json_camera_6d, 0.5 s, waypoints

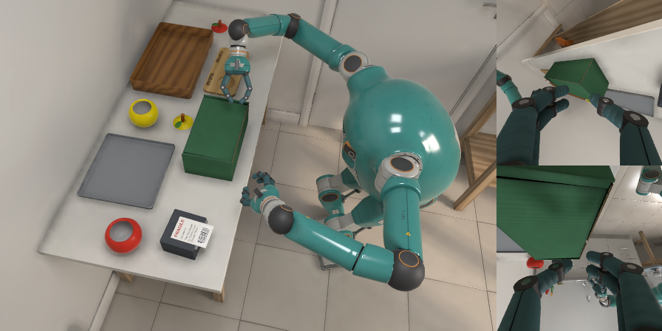R -42 -231 1365, -4 99 16, 100 4 0, 19, tips 0 -19 145, 12 18 146, -12 18 146. L 12 59 1184, -31 -33 89, -73 69 0, 30, tips 0 24 146, 12 -23 146, -12 -23 147. Base. Camera 1968, 3 -56 -82
{"right": {"position": [-0.042, -0.231, 1.365], "rotation": [0.008, -0.160, 0.987, 0.999, 0.039, -0.002], "gripper": 0.019, "thumb": [0.000, -0.019, 0.145], "index": [0.012, 0.018, 0.146], "middle": [-0.012, 0.018, 0.146]}, "left": {"position": [0.012, 0.059, 1.184], "rotation": [0.612, 0.648, 0.454, -0.727, 0.687, 0.001], "gripper": 0.030, "thumb": [0.000, 0.024, 0.146], "index": [0.012, -0.023, 0.146], "middle": [-0.012, -0.023, 0.147]}, "base": [0.000, 0.000, 0.000]}

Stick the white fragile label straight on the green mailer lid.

{"right": {"position": [-0.080, -0.248, 1.376], "rotation": [0.074, -0.193, 0.978, 0.993, 0.108, -0.054], "gripper": 0.021, "thumb": [0.000, -0.020, 0.146], "index": [0.012, 0.019, 0.147], "middle": [-0.012, 0.019, 0.147]}, "left": {"position": [-0.003, 0.088, 1.172], "rotation": [0.778, 0.323, 0.538, -0.450, 0.885, 0.120], "gripper": 0.030, "thumb": [0.000, 0.024, 0.145], "index": [0.012, -0.023, 0.146], "middle": [-0.012, -0.023, 0.147]}, "base": [-0.001, 0.000, 0.001]}
